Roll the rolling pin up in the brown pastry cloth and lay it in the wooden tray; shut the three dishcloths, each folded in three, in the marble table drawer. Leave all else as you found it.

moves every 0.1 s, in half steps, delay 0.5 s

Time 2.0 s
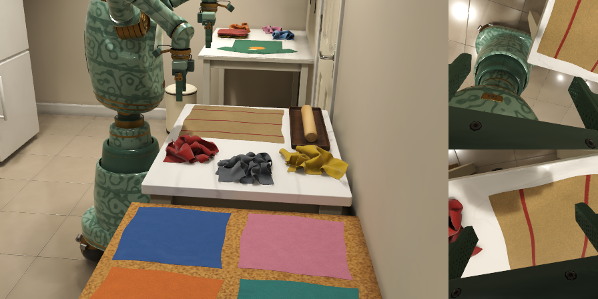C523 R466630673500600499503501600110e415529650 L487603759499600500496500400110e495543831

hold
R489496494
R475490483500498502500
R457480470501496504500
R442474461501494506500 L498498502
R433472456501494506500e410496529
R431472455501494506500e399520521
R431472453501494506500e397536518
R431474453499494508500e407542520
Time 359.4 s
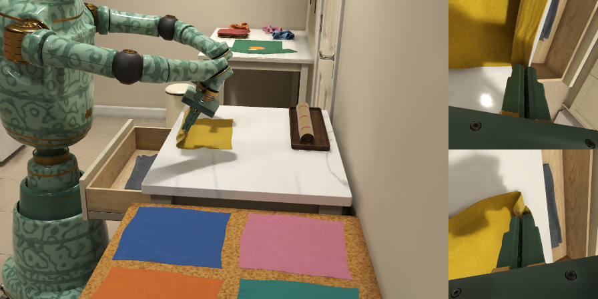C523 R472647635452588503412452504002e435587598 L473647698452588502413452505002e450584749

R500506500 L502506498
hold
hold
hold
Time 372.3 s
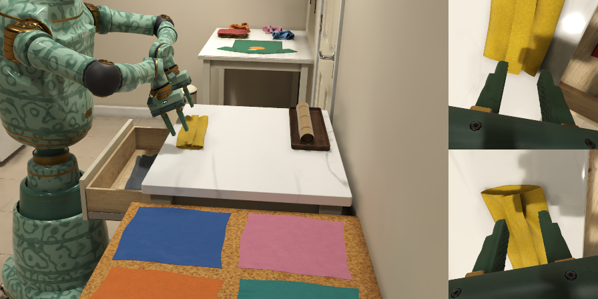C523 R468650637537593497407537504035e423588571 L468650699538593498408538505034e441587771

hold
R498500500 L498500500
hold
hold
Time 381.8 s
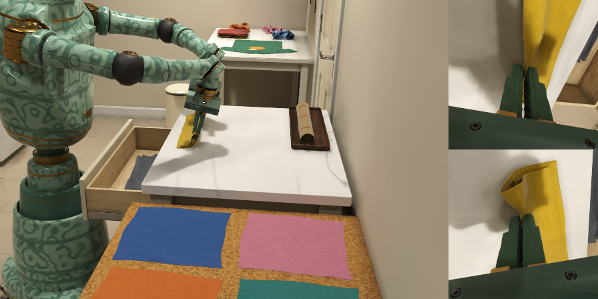C523 R481653642477597501403477505003e435588598 L480653691477597501403477505005e449587749

hold
L500498500500500500500
hold
hold
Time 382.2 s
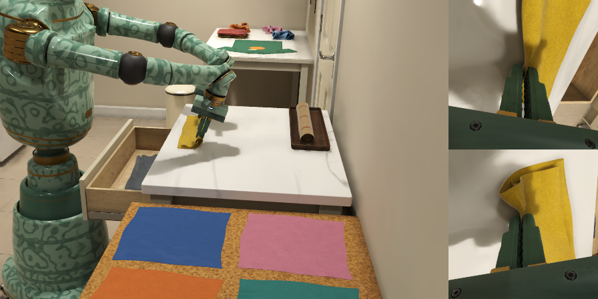C523 R483657642467594502406467505003e436590611 L482656691467594501406467505005e450590742

R506498499502500500516 L506500499500500500514
R514496498502500498527 L515498497500500500524
R518492499501500492500 L519492497499502494500
R521484498498500487500 L521484498500502488503
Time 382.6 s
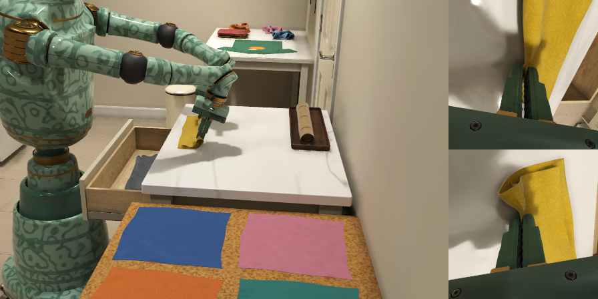C523 R483657642466594501406466505003e436591614 L482657691466594502406466505005e450590741

R517474497498500486500 L516474499499500484500
R511468498499500484504 L510468500499500484500
R500472500498500486500 L502472500500500486500
R492478501500500488500 L494478501500500488503
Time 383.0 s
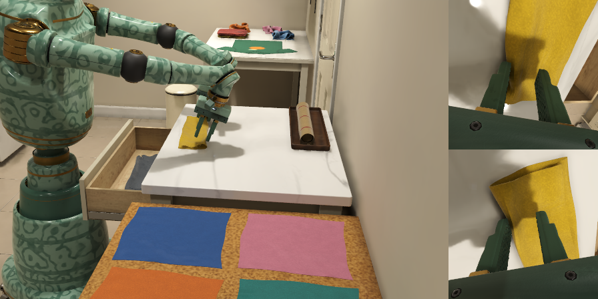C523 R485656642467594502406467505030e436591617 L484657690467594502406467505029e450590738

R479484502500500488500 L482484501500500490500
R469486503500500490503 L473486503500500490500
R465490502500500490500e491484448 L467488502498500489500
R463492504500500490500 L465492502498500489500
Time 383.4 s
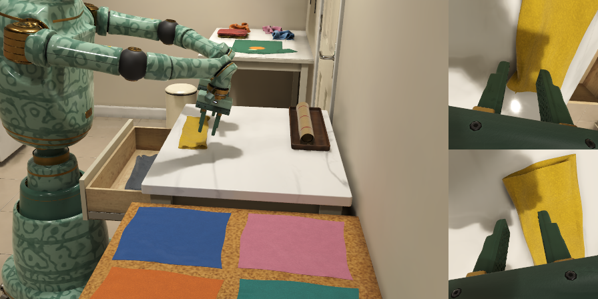C523 R489651641478598501403478505034e437587610 L488651690478598501403478506032e450587742

R465496504501500492500 L469498505499500492500
R467500502501500494500 L471500503501500492503
R469506503499500494500 L471504501499498492500
R471508503499500494500 L471508503499500494500
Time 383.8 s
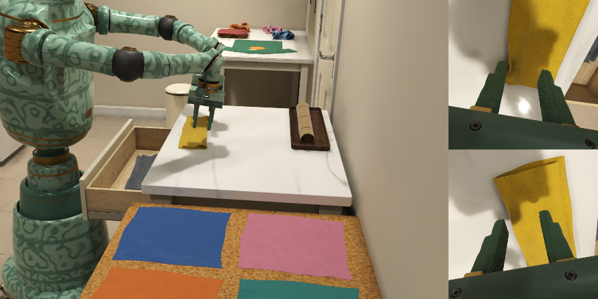C523 R484648642487599501401487505037e435585598 L483648691487599501401487506035e450584749

R473510503501500494500 L473510503499500494500
R477510502501500494500 L477510502
R482508501499500496500 L482510501501500496500
R486506502 L487508502
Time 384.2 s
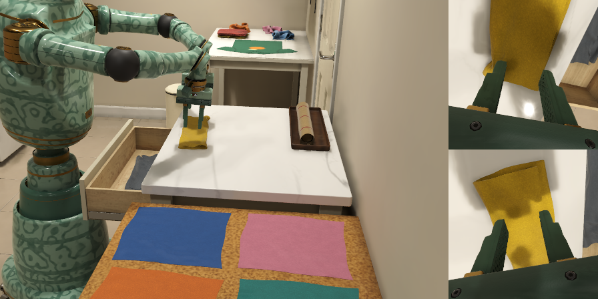C523 R477647642494600501400494505037e433583589 L476647691494600501400494506038e448583755

R492504501500500498500 L491504503
hold
hold
hold
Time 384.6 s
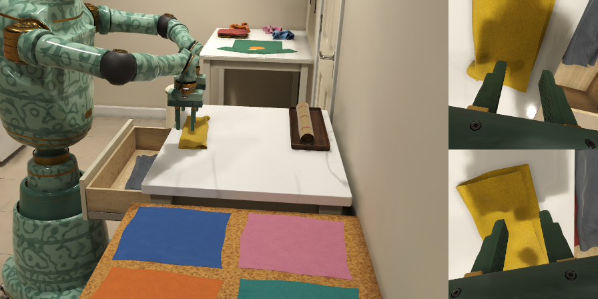C523 R471650643499600501400499505037e431584584 L471650692498600500400498505038e447584759

R498504502 L500504500500500498500
R500510502500500500503 L500508500
R500516500498500498500 L500514498499500496500
R500518500499500496500 L500518498499500496500
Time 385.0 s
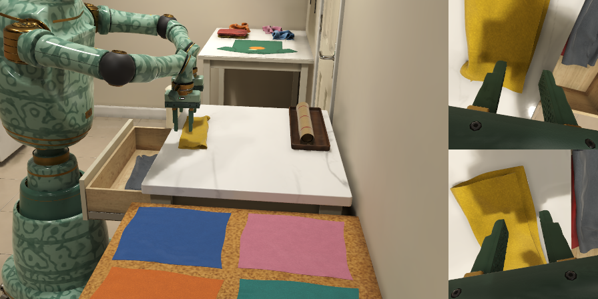C523 R470650643500600501400500505037e431584583 L470651692499600500400499505038e447585760

R500518502 L498520500501500496500
R500518500501498496500 L500520500501500496500
R500518500501498496500 L500518500499500496500
R500516500499500496500 L498516500499500496500
R500512500 L500512502
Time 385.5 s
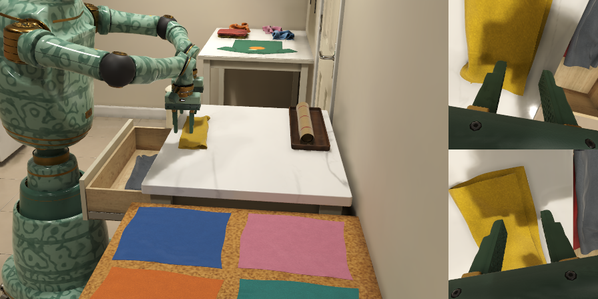C523 R470653643501600500400501505040e431585584 L470653692501600500400501506038e446586760

R498508500 L500508502500500498500
R498504500
hold
hold
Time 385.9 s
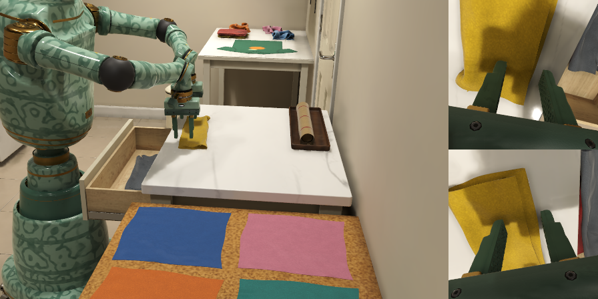C523 R470657643503600500400503505040e430588583 L470657692504600500400504506038e446589760

L498500500
R500502500 L498502500
R500504500 L500504500
R500506502 L500506500
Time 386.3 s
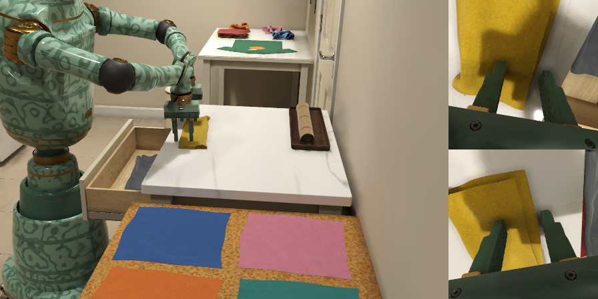C523 R470659643504600499400504505040e430589584 L470659692506600500400506505038e446590760

R500506502 L500506500
R498504500 L500506500
R498504500 L500504500
hold
hold
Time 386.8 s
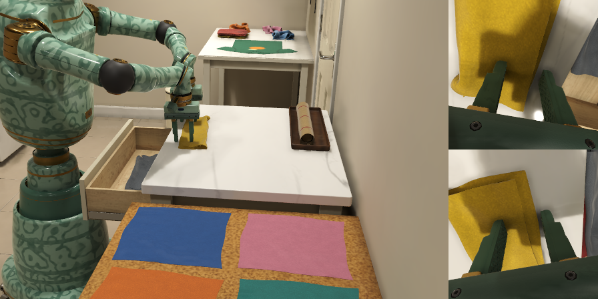C523 R470660643504600499400504505040e430590584 L470660692506600500400506505038e446590760

R500502500500500500497 L500502500500500500496
R500504500
R502504498500500500496 L502504500500500500497
R504504499 L504504499
R504506499500500502496 L506504499500500500496
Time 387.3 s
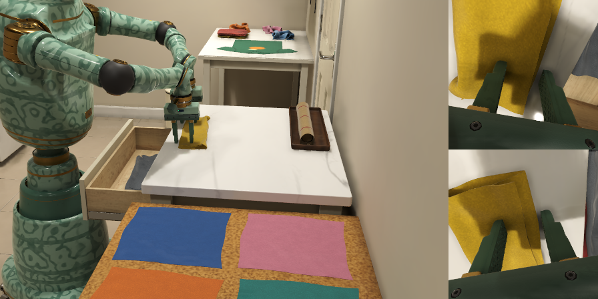C523 R470661643505600499400505505040e430591584 L470661692506600499400506505038e446591760

R504506499 L506506499
R504506499500500500496 L504506501500500500496
R504506499 L504504501
R504506499500500502496 L504506501502500500496
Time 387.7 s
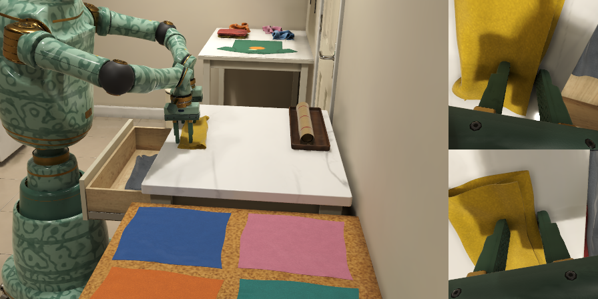C523 R471661643505600499400505505033e430591584 L470661692505600499400506505031e445591760

R505506497 L506506501
R505506497500500500495 L504506501500500500496
L506506501
R505506497500500502496 L504506503502500500496
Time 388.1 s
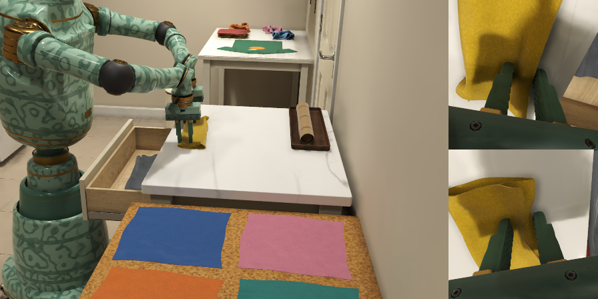C523 R471661643505600500400505505025e430591585 L471661692506600499400506505023e446592760

R507506497 L504506503
R505506497500500500496 L506506501500500500496
R505506497
R505506497498500502497 L504506503502500502496
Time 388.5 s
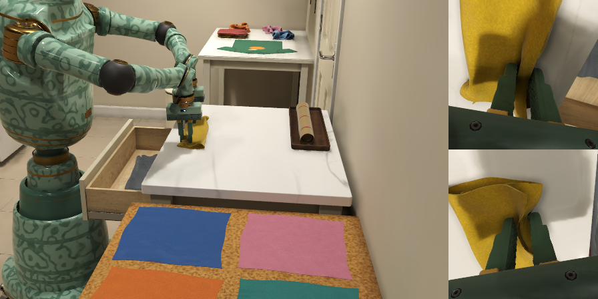C523 R472661643505600500400505505017e430591585 L472661691506600499400506505016e446592759

R505506497 L506506503
R505506497 L506506503500500500495
R505506497 L506506503500500500495
R505508497 L506506503
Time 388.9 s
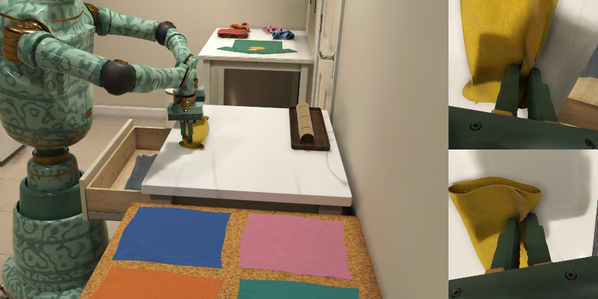C523 R473661643505600500400505505010e430591585 L473661691506600499400506505011e446592759

R505506497
hold
hold
hold
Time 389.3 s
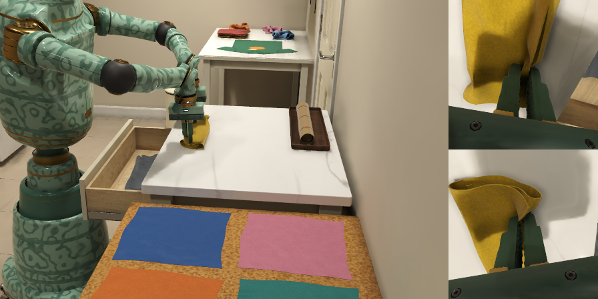C523 R474661643505600500400505504005e431591586 L474661691506600499400506506009e446592759

hold
R500498498500502498500 L502496502502498498500
R500488498 L504486503
R500474498 L502474500
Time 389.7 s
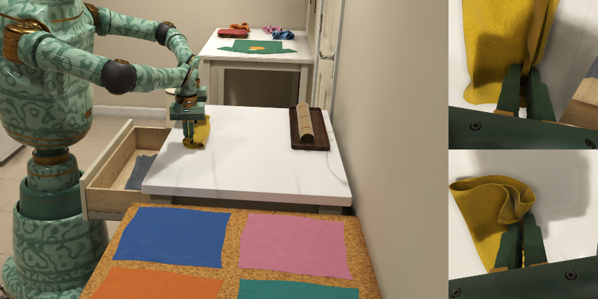C523 R475661643505600500400505504005e431591586 L474661691505600499400505506009e446592759

R500464498498500498500 L500464500500500498500
R498464500499502496500 L500462502
R496464499 L496462501
R490466500 L494464499500502498500
R486466502500502498500 L490466500
R484468501 L487468502
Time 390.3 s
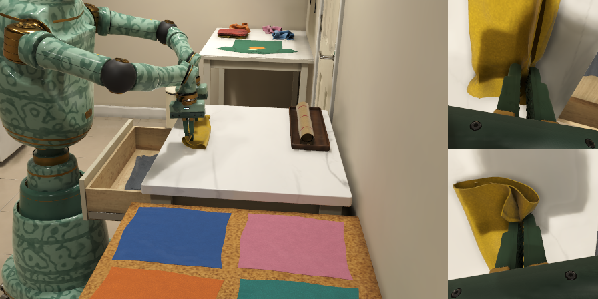C523 R475658643505600500400505505004e431589585 L475658691506600500400506505008e446590759

R482472501 L486472502500502498500
R484480501500500500500 L488478500
R487486502 L490486500
R494492501
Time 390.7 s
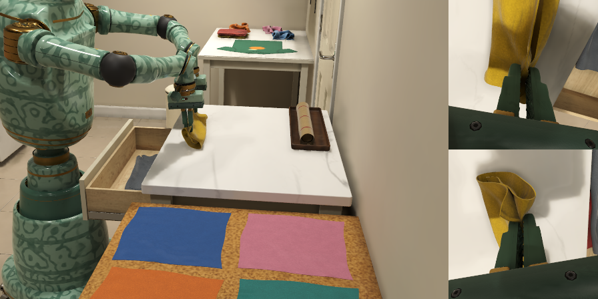C523 R474650643508600499400508506004e431584584 L474650692508600500400508506008e447585760

L498498500
hold
hold
hold
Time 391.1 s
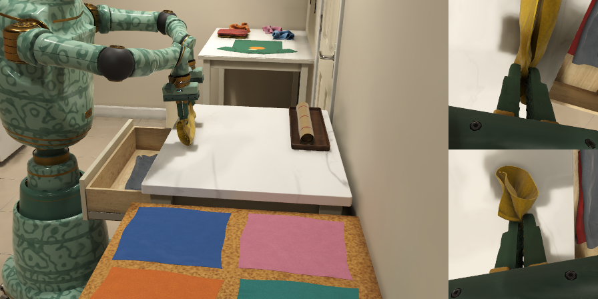C523 R470644644509600500401509507004e430580581 L472644692509600500401509507008e447581761

hold
hold
R487494502500502498500 L491492503
R475486504 L481486503498502498500
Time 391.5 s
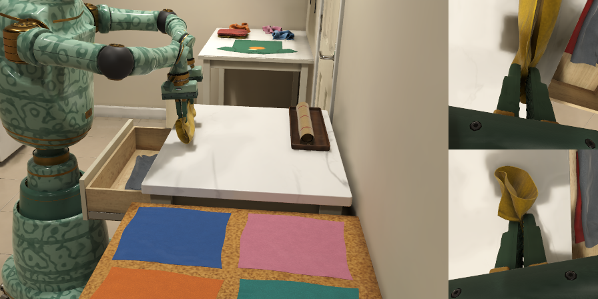C523 R470643644509600499401509507004e430579581 L471643692509600500401509507008e447580762

R465482504498502498500 L471482503
R461482503499504496500 L467482504500502498500
R457486505 L465486504500504498500
R457490505500502498500 L463492504498504498500
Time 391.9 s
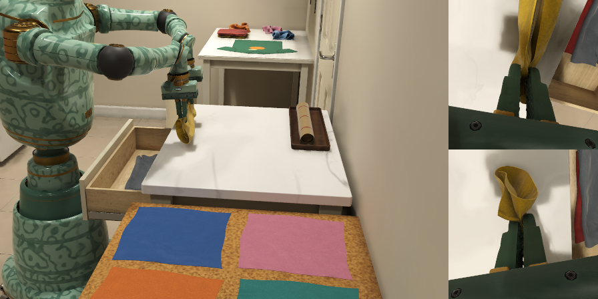C523 R470643644509600499401509507004e430579581 L471643692509600500401509507008e447580762

R457498505499502496500 L459498505499504496500
R457504505499502494500 L457504505499502494500
R457510505499502494500 L455510504499502494500
R457514505499502494500 L453514504499502494500
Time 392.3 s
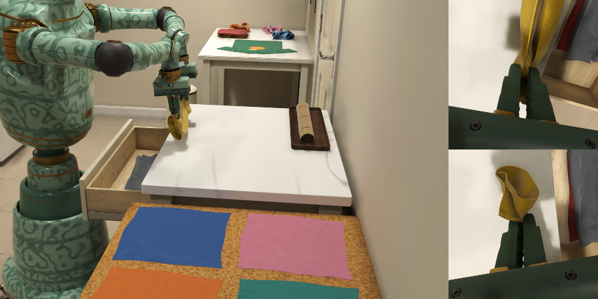C523 R463640645511599499401511509004e429576579 L466640693511599499401511508008e446578764

R460518505499502494500 L457520505499500494500
R465522504499502494500 L461524503501502494500
R473526501499502494500 L469526501499502492500
R482528501499502492500 L477528502499502492500
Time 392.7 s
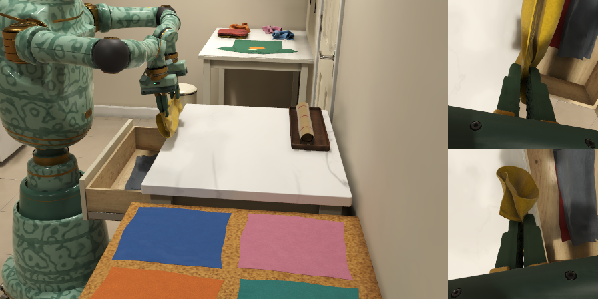C523 R453639646515599498402515511004e428574577 L457639694515599498402515511008e445577767

R486536502500502490500 L481536503499502492500
R489542502500502490500 L484542501500502490500
R491546503497502491500 L487546502498502489500
R494546501497500491500 L492546501498502489500
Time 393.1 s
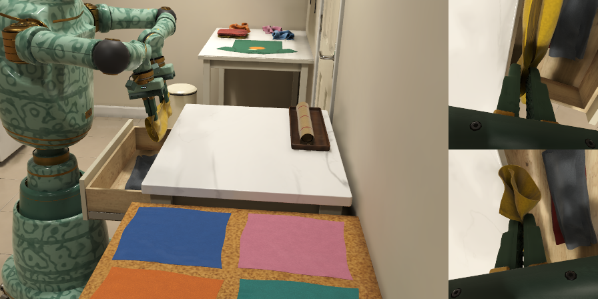C523 R445643647520598497403520512004e429576578 L447643695520598497403520512008e444579768

R498546502500500490500 L496546501500502490500
R500546500500502490500 L498546500500502490500
R500544498500502490500 L502544500497500491500
R502544500500500490500 L502544502497500491500
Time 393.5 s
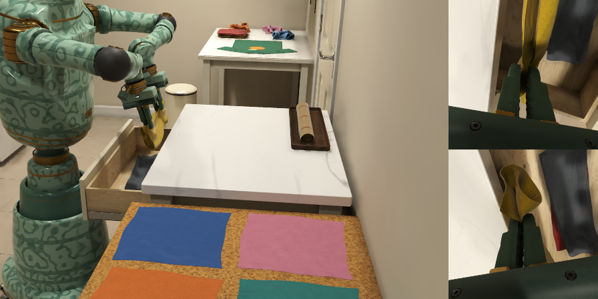C523 R442652647527596497405527514004e429581579 L443651695526596497404527513008e444585767

R502544500497500491500 L502546500499500492500
R502544500497500493500 L502546500499500492500
R500546500 L500546500
R496544499 L496544501
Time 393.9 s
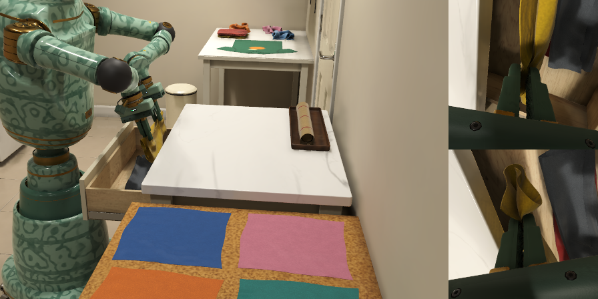C523 R441662647534594495407534514004e429589581 L442662695534594495407534514008e442594766

R490544500502500502500 L489544502501500504500
R483542503503500509500 L484542501501500508500
R475538504504500513500 L475538502502500513500
R469532503503500515500 L469532503502500514500
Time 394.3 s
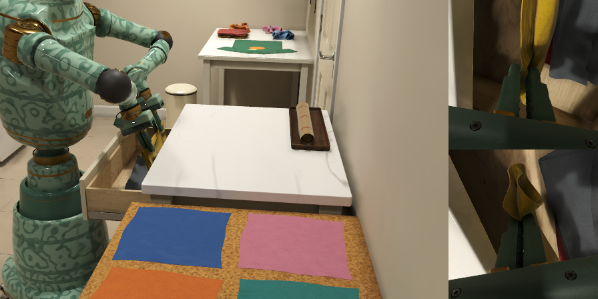C523 R442672647539592493409540514004e428597583 L443672695539592494409540514008e440602766

R467526502501500516500 L465526504501500516500
R465520504501500516500 L467522504503500519500
R469514503503500517500 L469516505503500519500
R473512501503500517500 L473512503501500516500
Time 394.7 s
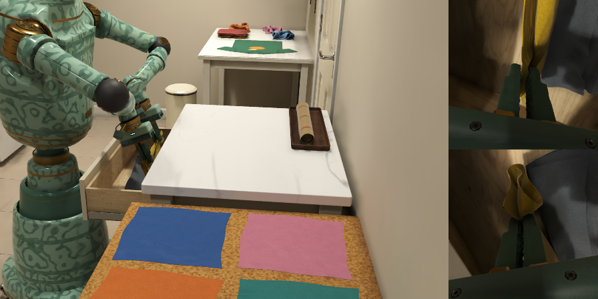C523 R440682647537593494408538514004e426604584 L441682695537593495408538514008e438608765

R477510502503500515500 L477508502502500514500
R481506503503500515500 L482506501502500514500
R487502502502500511500 L488502500502500511500
R492500501501500506500 L492502501503500507500
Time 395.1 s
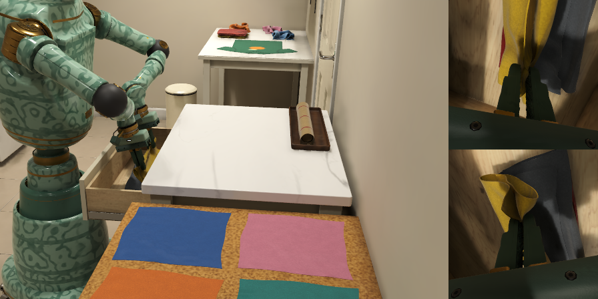C523 R433689648526597496405526515004e424607584 L434689696525597496404526514008e437610764

R496500501499500504500 L494500501501500504500
hold
R500500500
hold
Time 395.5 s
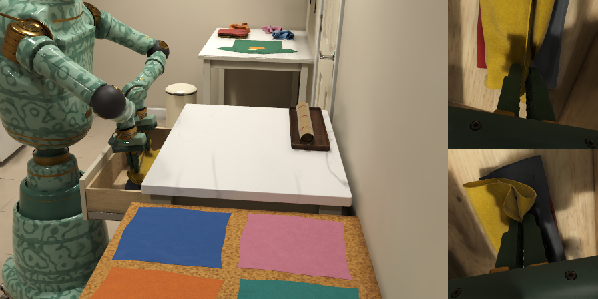C523 R428691649514599498402514515004e423608583 L429691696514599497402514515008e436610764

R498500500500500500505 L500500500500500500509
R496498499501500504500 L498500502500500502500
R494498499501500508510 L496500501501500506510
R492500499502498511500 L492502501502500513508
